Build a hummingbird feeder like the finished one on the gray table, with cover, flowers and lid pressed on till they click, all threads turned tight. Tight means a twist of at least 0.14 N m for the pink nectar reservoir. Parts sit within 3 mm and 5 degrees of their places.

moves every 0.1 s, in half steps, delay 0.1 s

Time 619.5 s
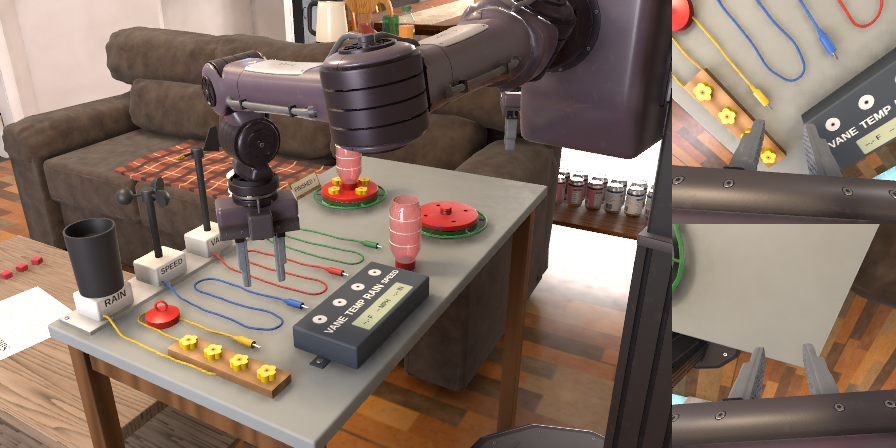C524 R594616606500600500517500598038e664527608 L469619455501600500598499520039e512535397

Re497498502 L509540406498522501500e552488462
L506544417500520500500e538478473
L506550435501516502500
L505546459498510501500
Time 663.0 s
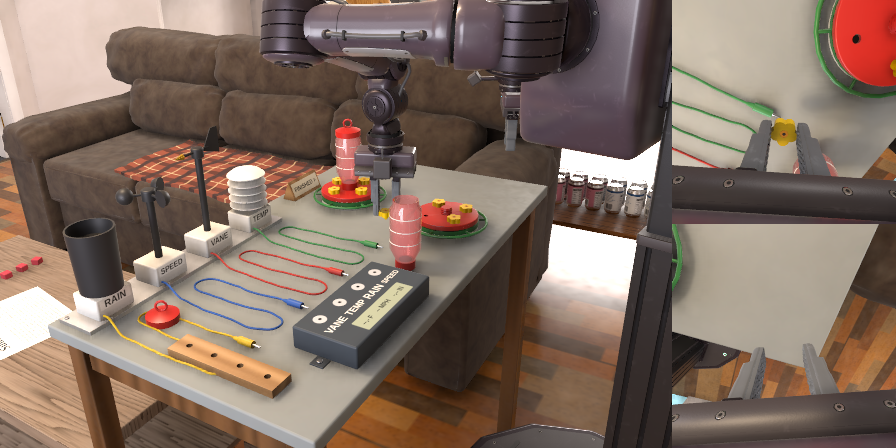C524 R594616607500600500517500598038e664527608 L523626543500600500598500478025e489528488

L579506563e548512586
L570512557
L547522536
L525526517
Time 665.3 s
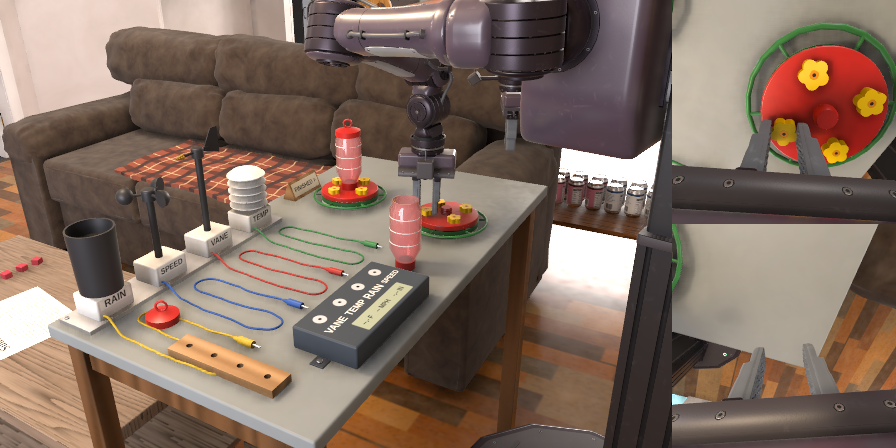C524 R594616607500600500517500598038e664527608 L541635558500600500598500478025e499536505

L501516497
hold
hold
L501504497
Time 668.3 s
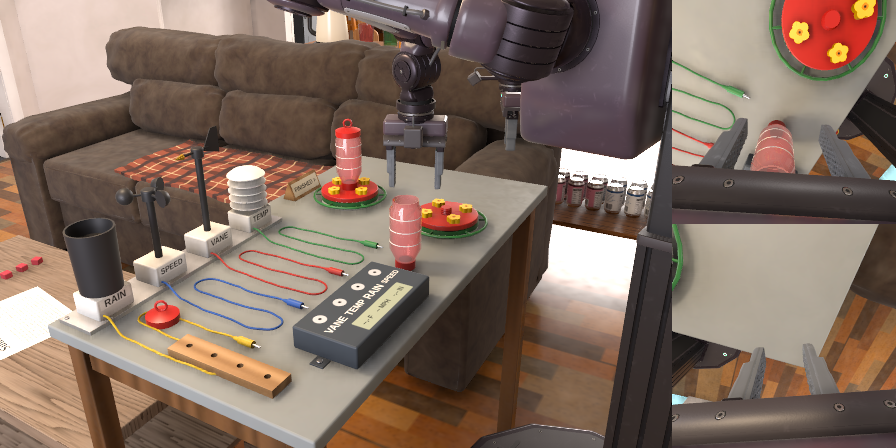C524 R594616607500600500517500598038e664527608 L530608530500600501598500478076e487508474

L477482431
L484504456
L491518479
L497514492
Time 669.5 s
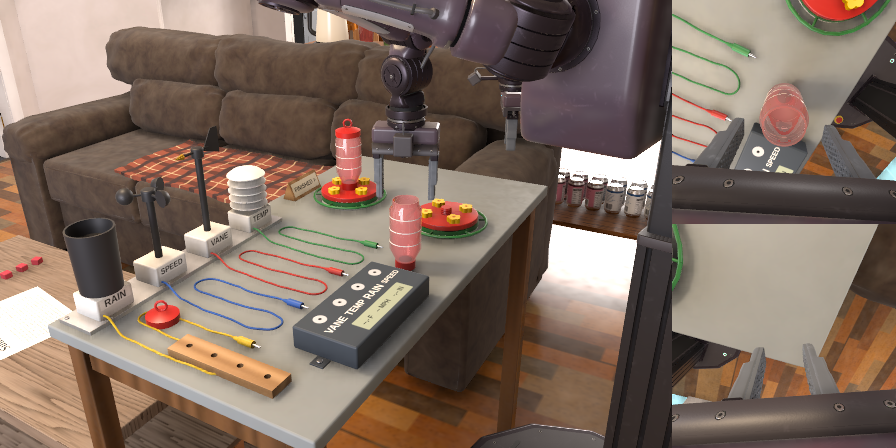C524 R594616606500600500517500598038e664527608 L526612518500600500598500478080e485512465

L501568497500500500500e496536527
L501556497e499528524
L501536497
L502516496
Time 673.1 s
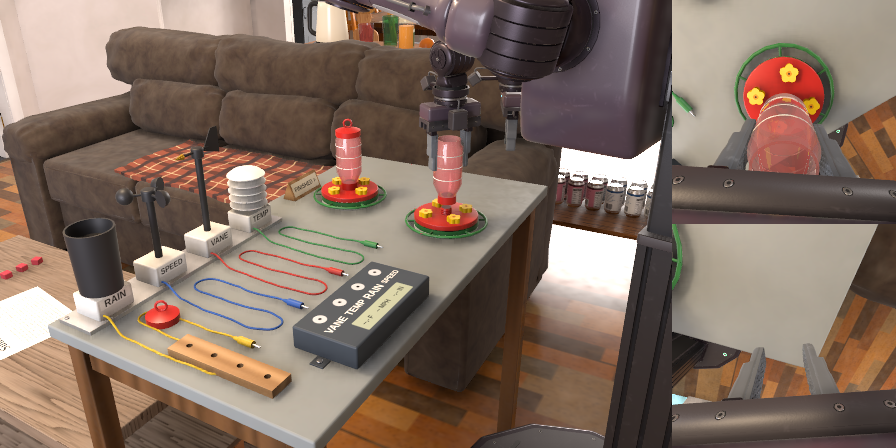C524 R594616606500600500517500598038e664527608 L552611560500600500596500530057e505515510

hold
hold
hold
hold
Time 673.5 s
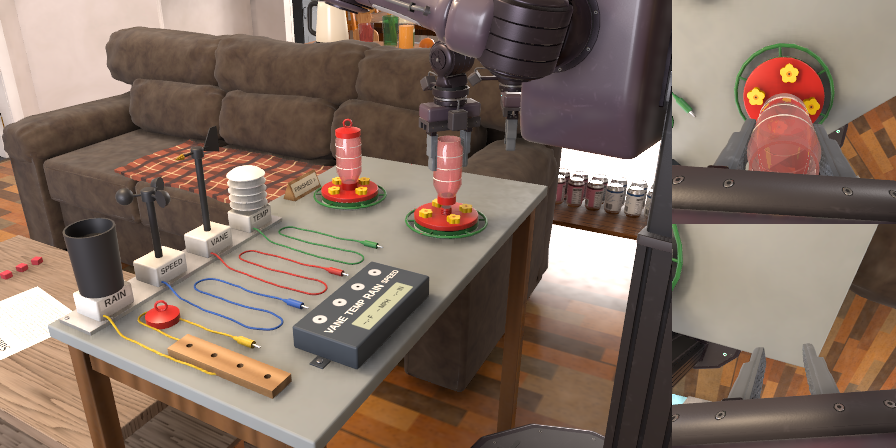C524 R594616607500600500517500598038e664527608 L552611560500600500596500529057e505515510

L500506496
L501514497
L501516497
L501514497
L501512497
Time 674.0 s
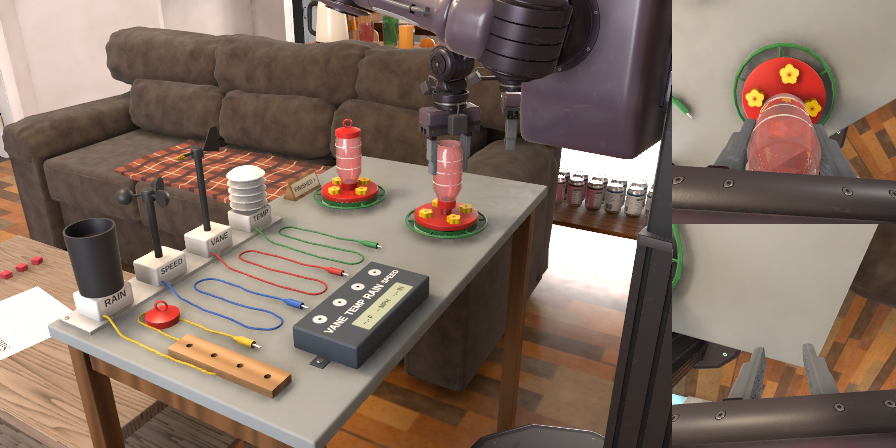C524 R594616607500600500517500598038e664527608 L552614560500600500596500529057e505517510

L501512497
hold
hold
hold
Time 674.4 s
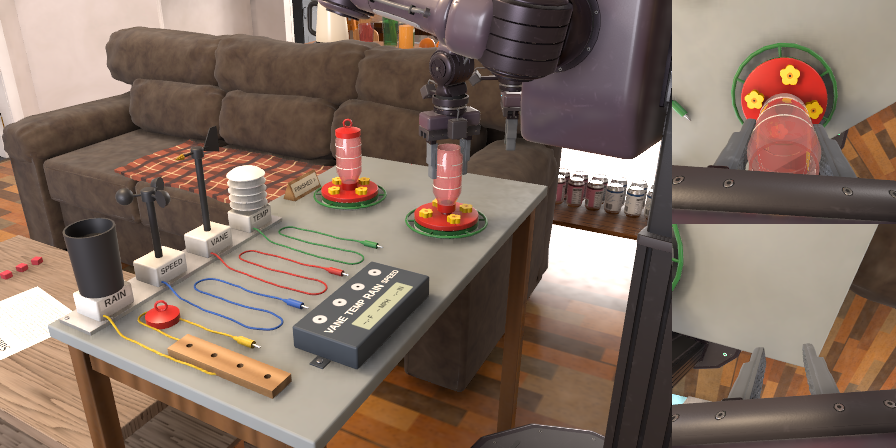C524 R594616606500600500517500598038e664527608 L552615560500600500596500529057e505518510

L501510497
L501514497500506500500
L501514497500544500500
L501514497500584500500e510482505
L501514497500604500500e513476506
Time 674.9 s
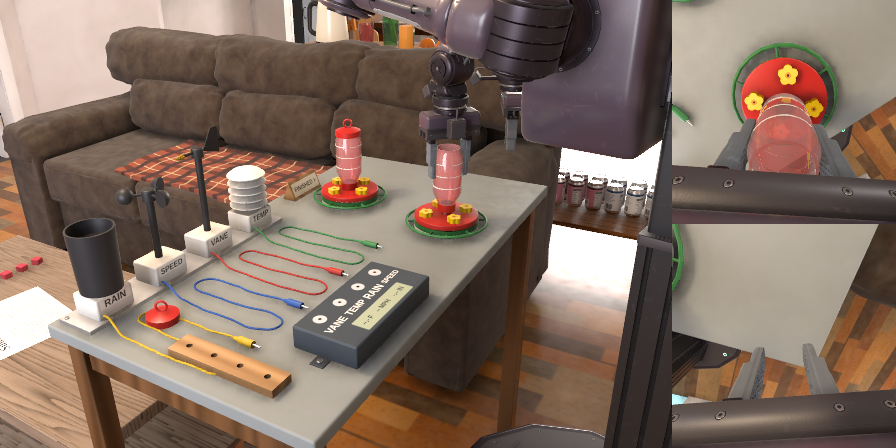C524 R594616606500600500517500598038e664527608 L552615560500600500600500508057e506516511

L501514497500608500500e516474506
L501514497500606500500e516474506
L501514497500606500500e519474507
L501512497500608500500e522474508
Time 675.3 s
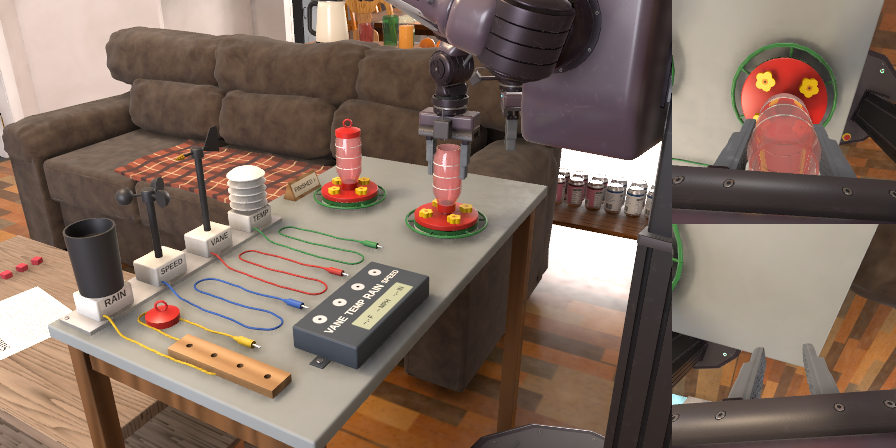C524 R594616606500600500517500598038e664527608 L552615560500600500581500442057e509510511

L502512496500608500500e522476508
L502512496500608500500e524476508
L502512496500608500500e527476509
L502512496500606500500e527476509
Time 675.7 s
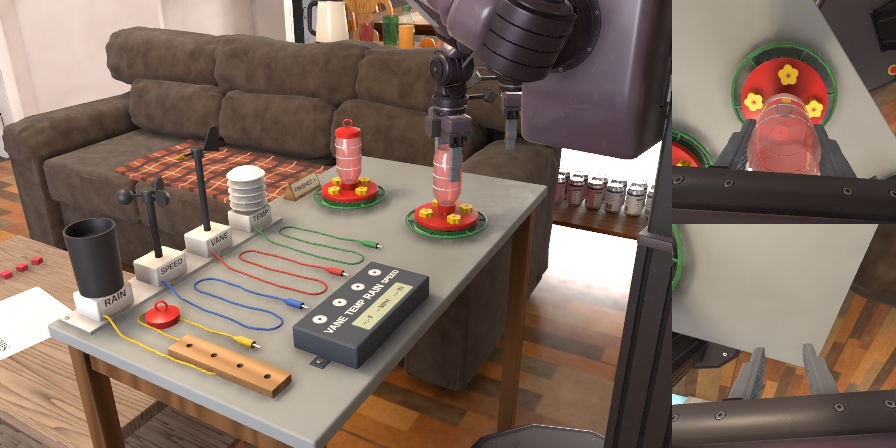C524 R594616606500600500517500598038e664527608 L551615560500600500505500400057e515501512

L501512494500608500500e530476509
L501512494500608500500e522488508
L501512494500606500500e509502506
L501510494500608500500e502508506
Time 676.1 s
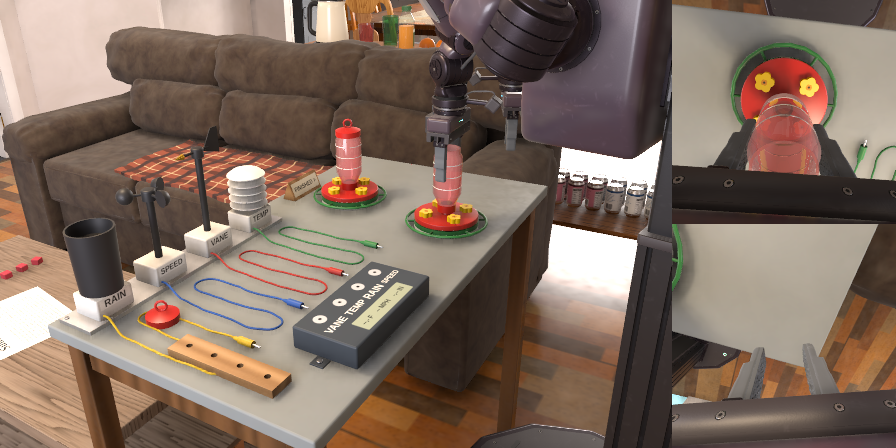C524 R594616606500600500517500598038e664527608 L552616560500600500432500427057e519497512

L501510494500608500500e502510506
L501510494500606500500e507506507
L501510494500606500500e504506507
L501510494500608500500e499512506
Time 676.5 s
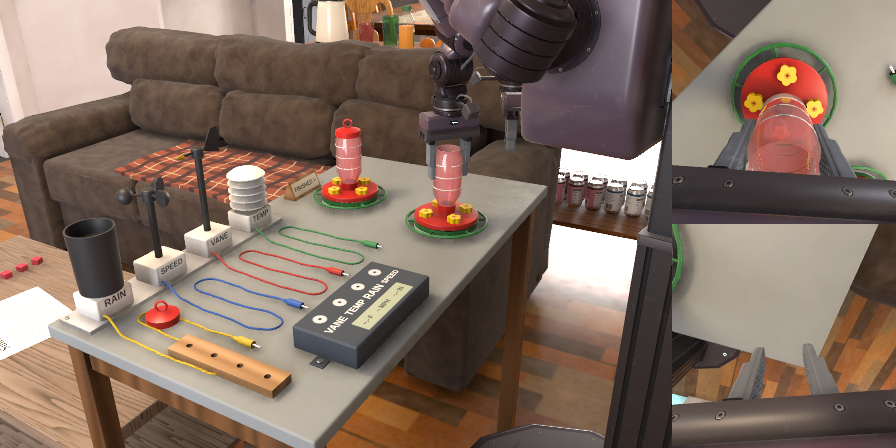C524 R594616606500600500517500598038e664527608 L552616560500600500400500498057e519497513

L500510496500608500500e502508506
L500510496500608500500e502508506
L500510496500608500500e499512506
L500508496500608500500e503508505
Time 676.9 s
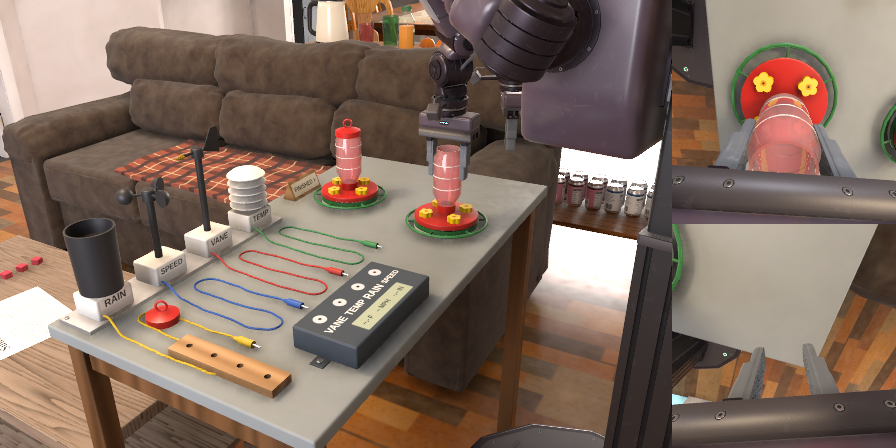C524 R594616606500600500517500598038e664527608 L552616560500600500429500571057e519497513

L500508496501606502500e502506506
L500508496501606502500e504504507
L500508496500606500500e506504506
L500508496500608500500e516494506
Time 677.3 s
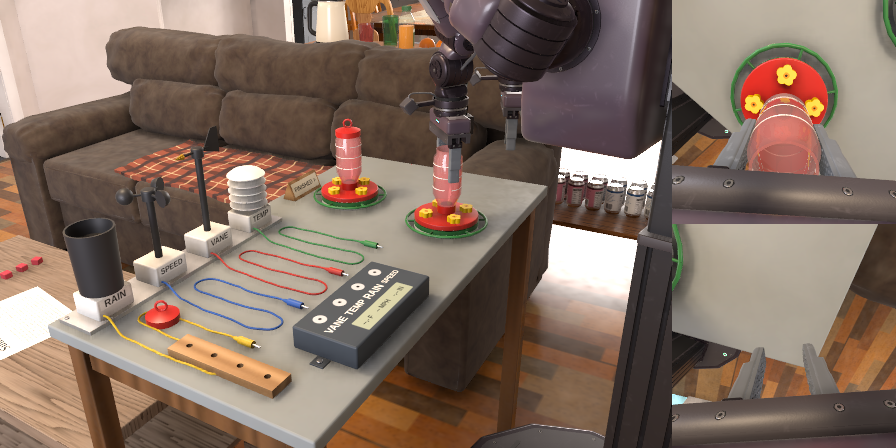C524 R594616607500600500517500598038e664527608 L552616560500600500501500600057e519497513

L500508496501600502500e524486508
L500508496501562502500e519492507
L500508496500524500500
hold
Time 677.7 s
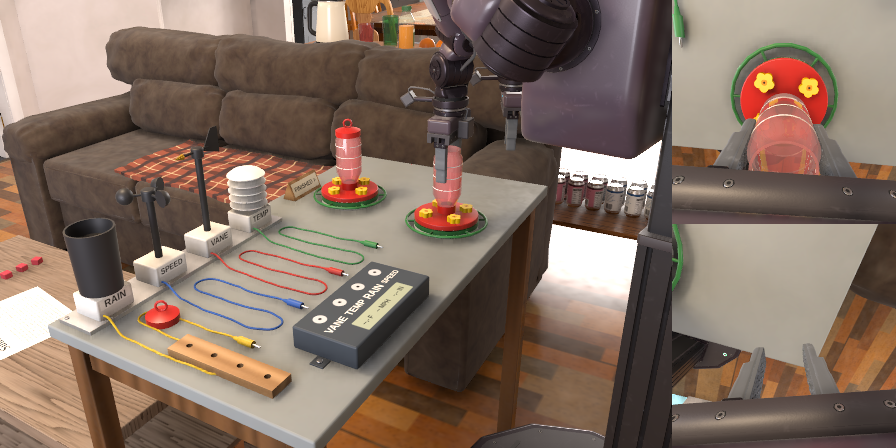C524 R594616606500600500517500598038e664527608 L552616560500600500555500583057e522494513

hold
L500504496
L500500496500500500512
hold
hold
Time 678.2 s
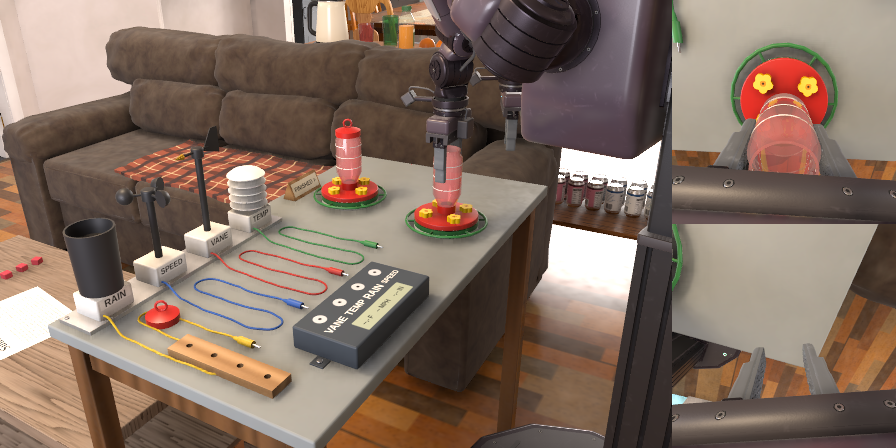C524 R594616607500600500517500598038e664527608 L552616560500600500556500583057e522494513

hold
hold
hold
L502500499500494500500
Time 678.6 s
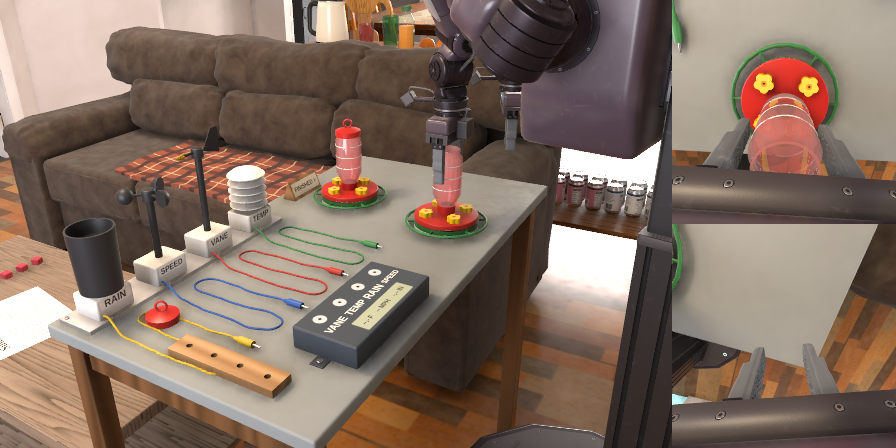C524 R594616607500600500517500598038e664527608 L552616560500600500556500583069e522494513

L502498499501458502500
L501498497501422502500
L498500497502406499500
L498500497502402499500
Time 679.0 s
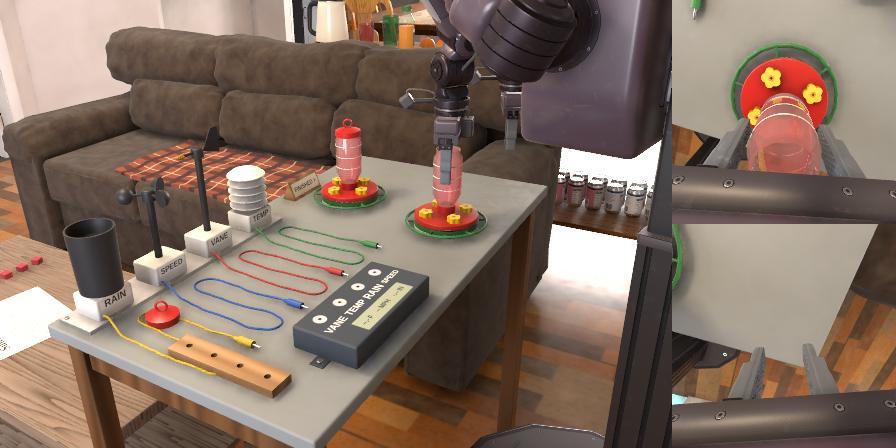C524 R594616607500600500517500598038e664527608 L552616560500600500510500599069e518498512

L501498497500400500500
L501498497500402500500
L501500497500402500500
L501500497500402500500
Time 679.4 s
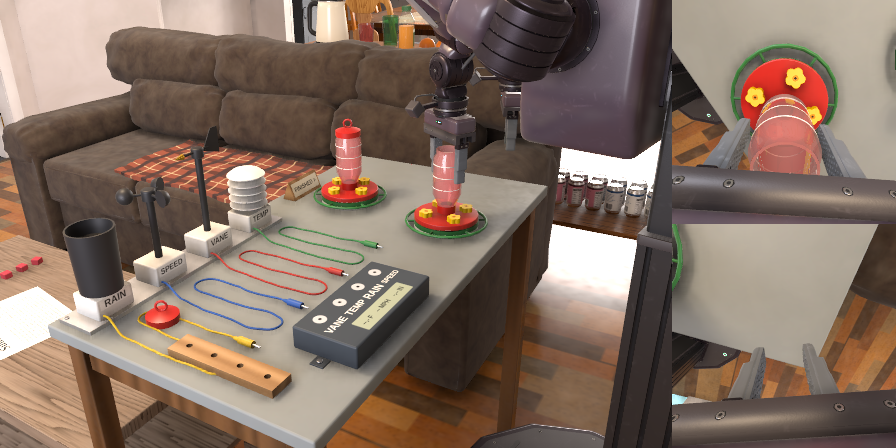C524 R594616607500600500517500598038e664527608 L552616560500600500440500580069e512505512

L499498498500402500500e486526500
L501498497500402500500
L501500497501402502500
L501500497501402502500
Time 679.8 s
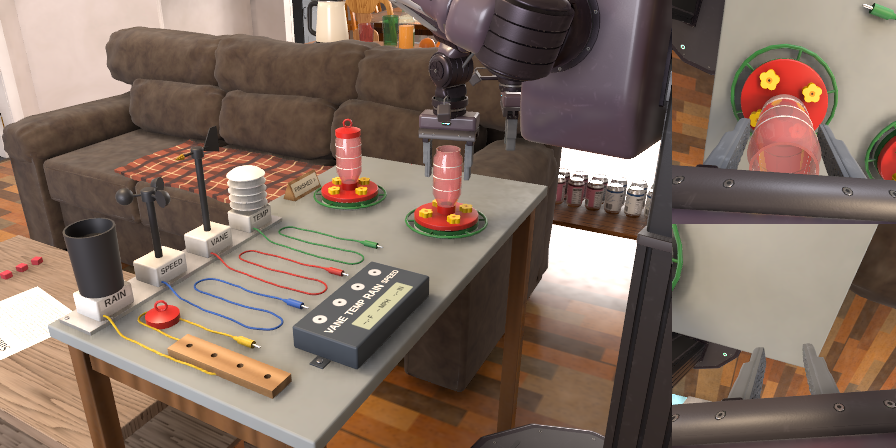C524 R594616607500600500517500598038e664527608 L552616560500600500402500518069e508511511

L501500497500402500500
L501500497500400500500
L499498498500400500500e492524498
L501498497500402500500
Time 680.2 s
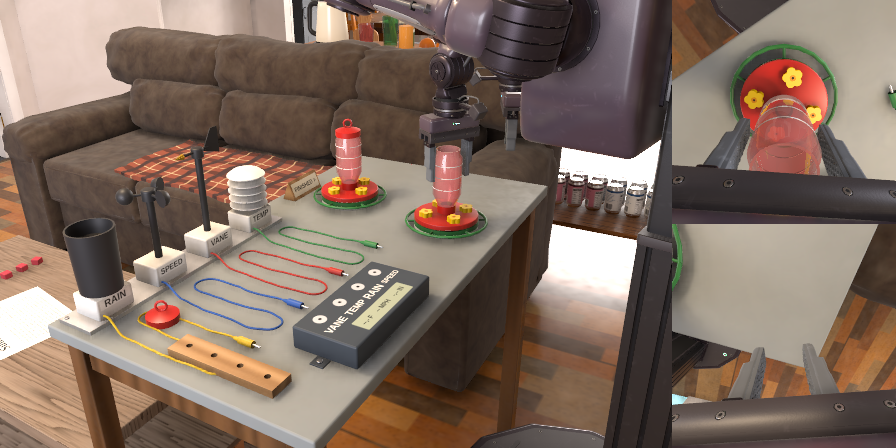C524 R594616607500600500517500598038e664527608 L552616560500600500416500445069e506517510

L501500497500402500500e501504502
L501500497500410500500
L501498497501444502500
L501498497500480500500
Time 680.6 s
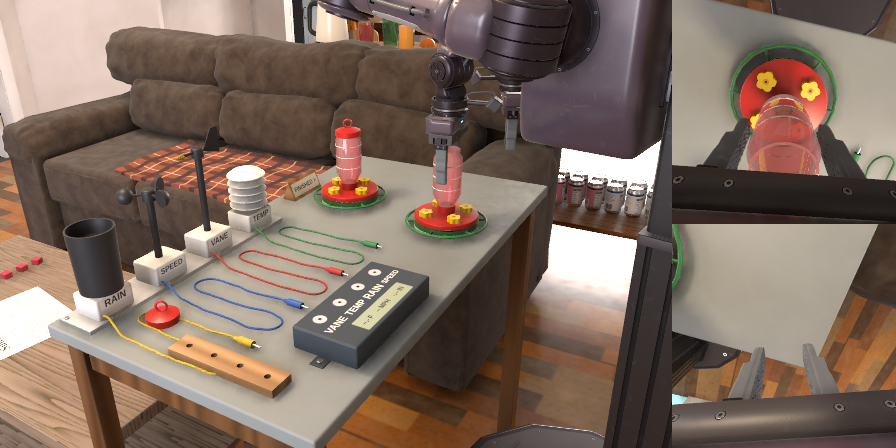C524 R594616607500600500517500598038e664527608 L552616560500600500463500407069e505519510

hold
L500500496500500500460
L500500496501500502460
L501498497500500500460
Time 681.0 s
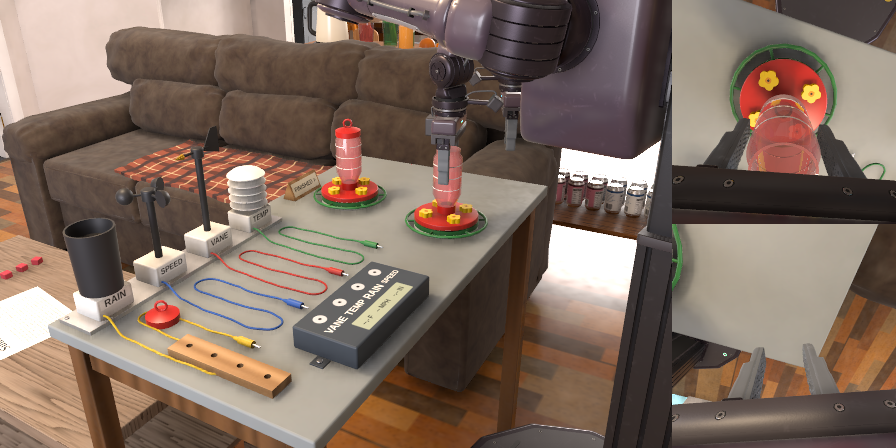C524 R594616607500600500517500598038e664527608 L552616560500600500464500407069e505520510

hold
L501500497500500500460
L501500497502502499490
L499500498500502500490
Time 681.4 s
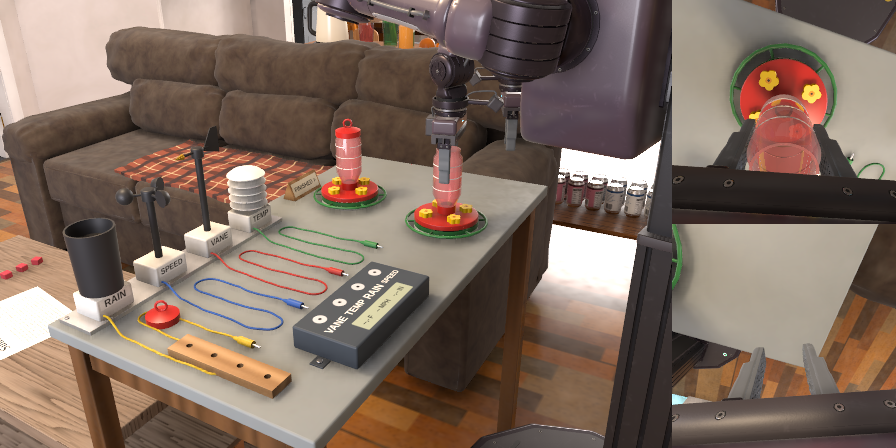C524 R594616607500600500517500598038e664527608 L552616560500600500464500407057e505520510

L499500498500500500490
hold
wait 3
L501506497
L501510497500506500500
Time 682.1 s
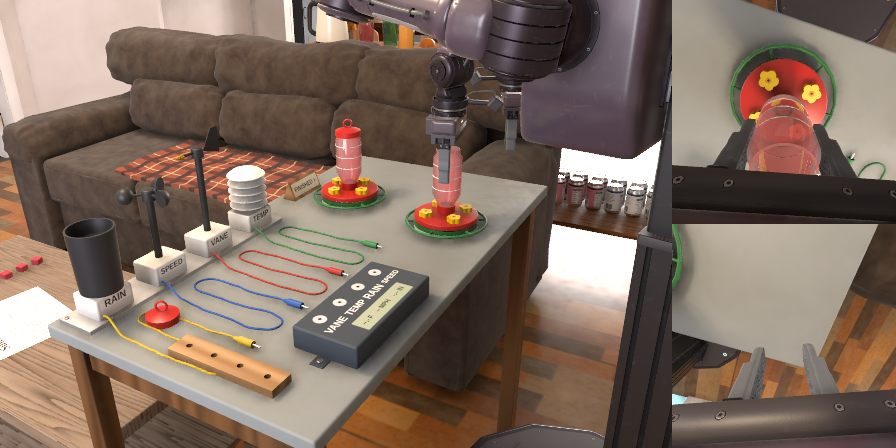C524 R594616607500600500517500598038e664527608 L552616560500600500464500407057e505520510

L501512497500542500500
L501512497500580500500e512482507
L501512497500596500500e513472506
L501512497500600500500e513476506
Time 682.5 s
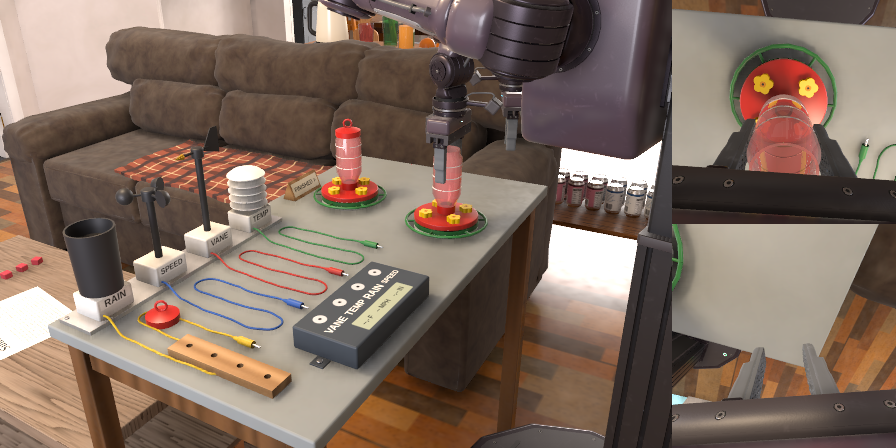C524 R594616606500600500517500598038e664527608 L552616560500600500431500428057e507515511

L501510497500602500500e516476506
L501510497500600500500e516476506
L501510497500600500500e519476507
L501510497500600500500e522474508
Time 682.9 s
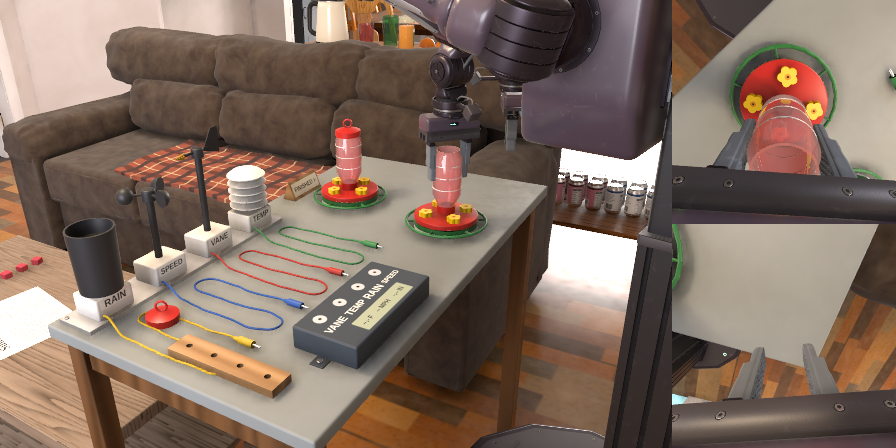C524 R594616606500600500517500598038e664527608 L551616560500600500400500494057e510509512

L501510497500600500500
L501510497500602500500
L502510496500602500500
L502510496500602500500
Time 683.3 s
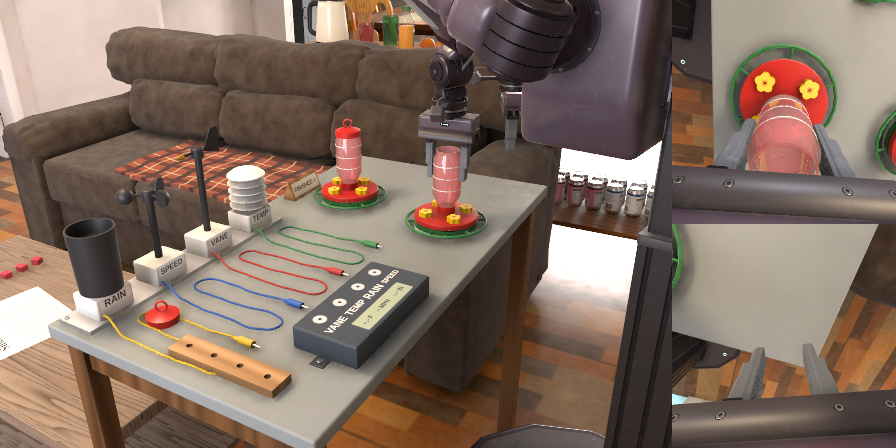C524 R594616606500600500517500598038e664527608 L551617560500600500423500564057e514502512

L502510496500600500500
L502508496500600500500
L502508496500602500500e517494508
L502508496500602500500e502508506
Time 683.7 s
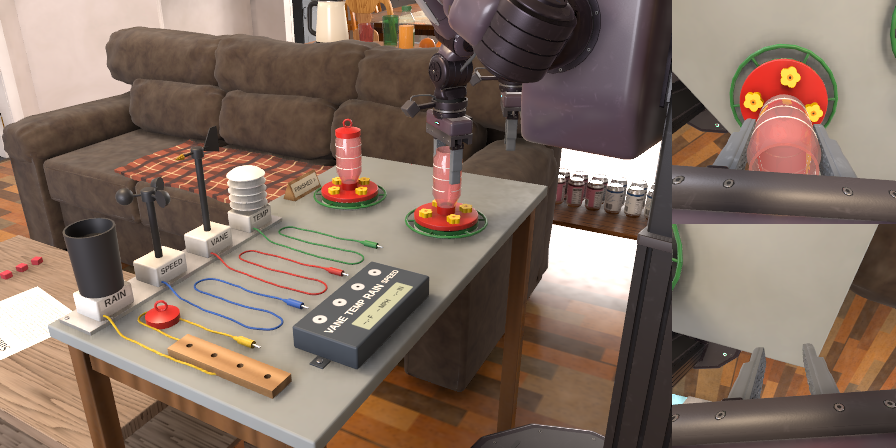C524 R594616606500600500517500598038e664527608 L551617560500600500488500599057e519497513

L502508496500600500500e507504507
L502508496500594500500
L502508496500560500500
hold
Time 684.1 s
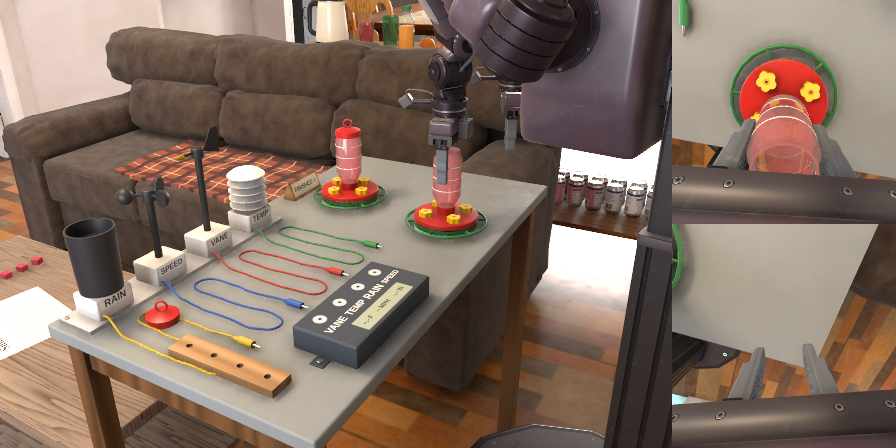C524 R594616606500600500517500598038e664527608 L551617560500600500554500584057e521495513

hold
hold
L502504496
L502500496500502500511
hold
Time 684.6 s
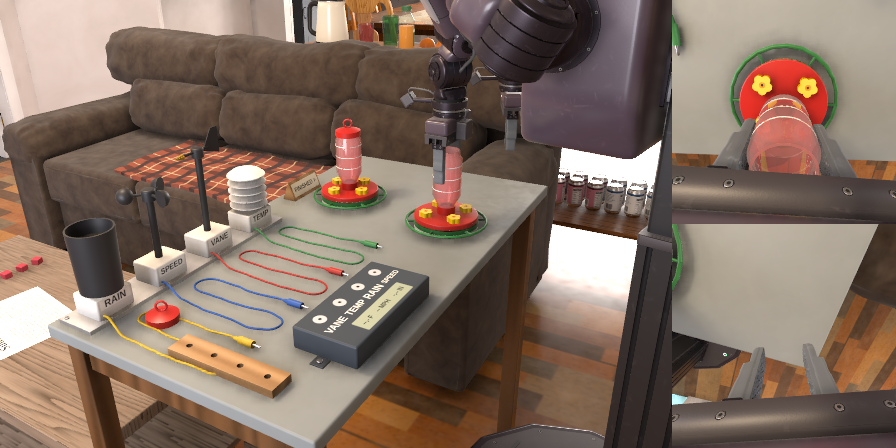C524 R594616607500600500517500598038e664527608 L551617560500600500558500582057e521495513

hold
hold
hold
hold
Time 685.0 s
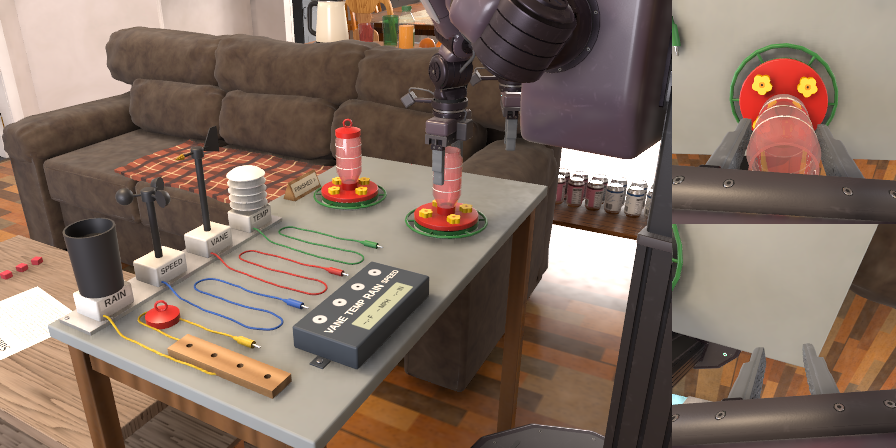C524 R594616607500600500517500598038e664527608 L552617560500600500558500582068e521495513

L500500496500492500500
L500500496500454500500
L501498497500416500500
L499498498500398500500
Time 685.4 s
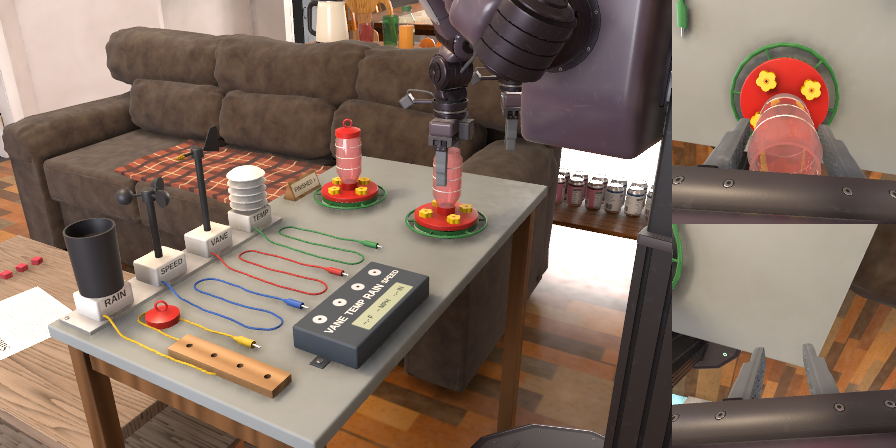C524 R594616607500600500517500598038e664527608 L552617560500600500528500596068e518498513

L499500498500394500500
L501500497501394502500
L501498497501394502500
L501498497500394500500
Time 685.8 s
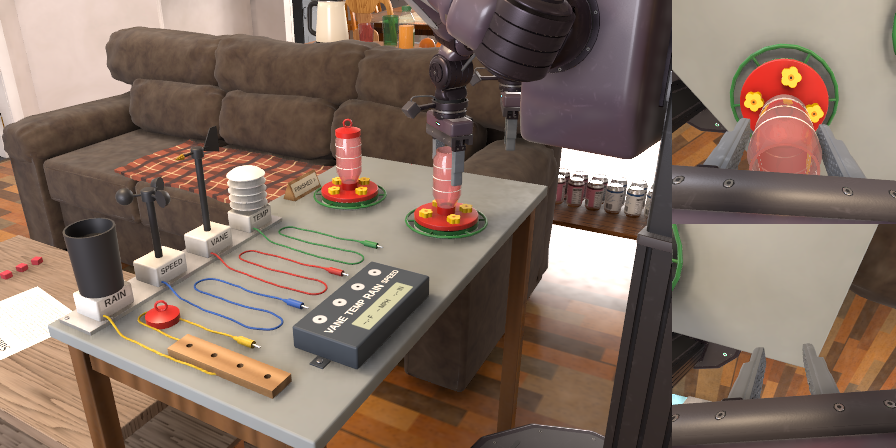C524 R594616607500600500517500598038e664527608 L552617560500600500450500587068e512505512

L501500497500394500500
L501500497500394500500
L501498497500394500500e487528499
L501498497500394500500
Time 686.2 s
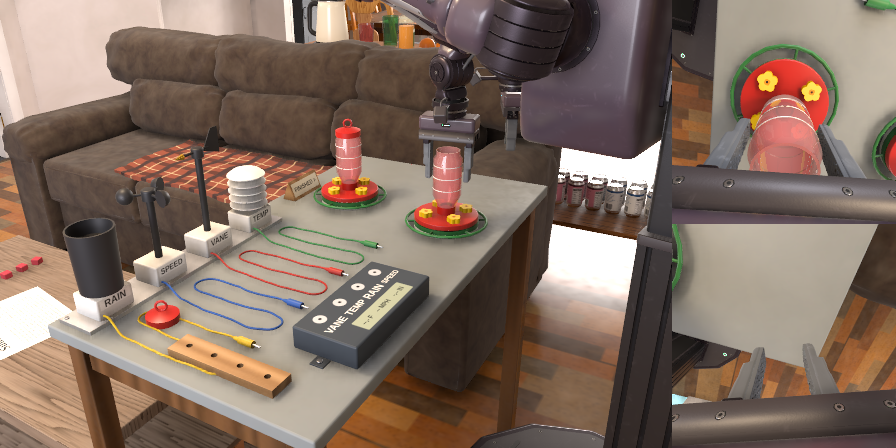C524 R594616607500600500517500598038e664527608 L552617560500600500403500524068e508512511

L501500497501394502500
L501500497501394502500
L501500497500394500500e492522498
L501500497500394500500e497504499
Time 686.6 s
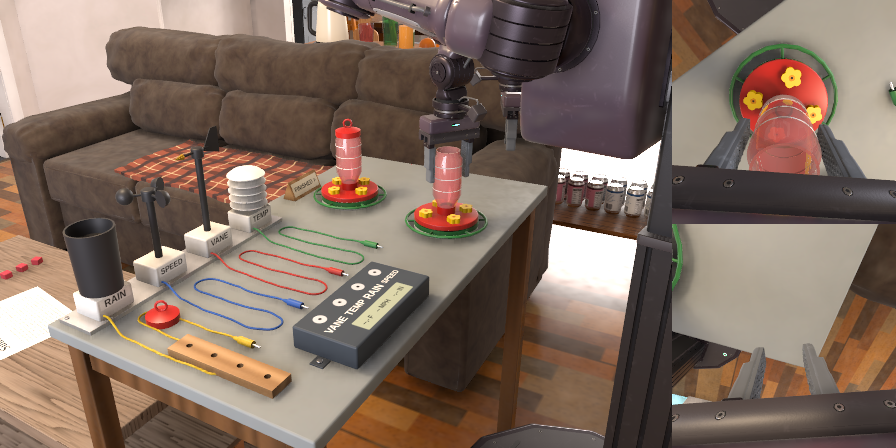C524 R594616607500600500517500598038e664527608 L552617560500600500416500446068e505519511

L501498497500394500500e501502502
L501498497500394500500e505500504
L499498498501400502500
L501498497501438502500
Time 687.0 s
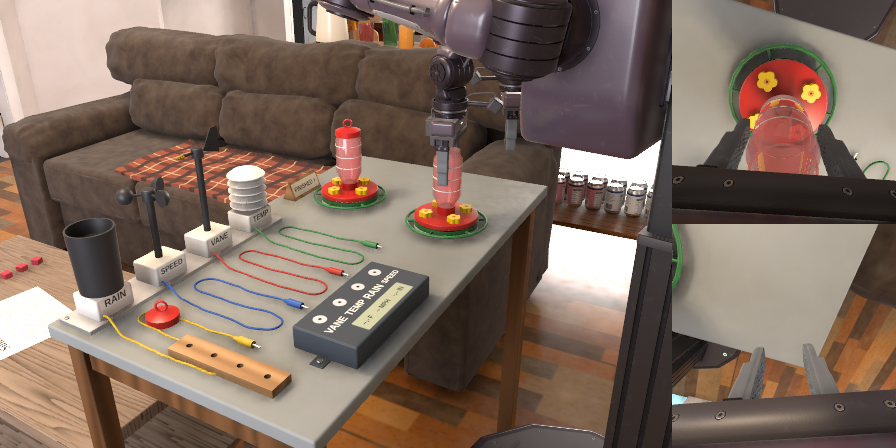C524 R594616607500600500517500598038e664527608 L552617560500600500478500402068e505519511

hold
L501500497500498500500
L501500497500500500460
L501500497500500500460
L501498497500500500460
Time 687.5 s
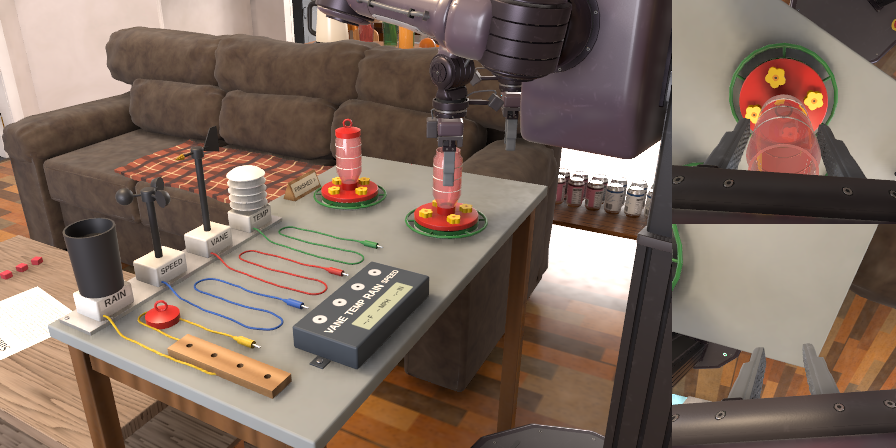C524 R594616607500600500517500598038e664527608 L552617560500600500488500401068e505520511

hold
hold
L499500498502500499490
L499500498502500499490
